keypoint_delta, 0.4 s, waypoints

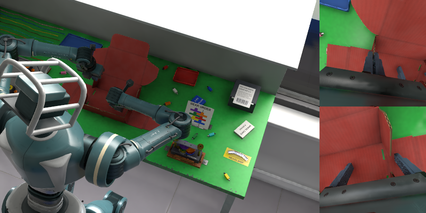R -101 1492 1090, 17 88 44, 94 -1 -35, 109. L -247 1431 1196, 9 96 26, 93 1 -38, 3. Base. Camera 1511, 3 81 59, 100 -3 0

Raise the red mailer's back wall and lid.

R500514496508496504498498503 L467547420546442590538442593 B500500500
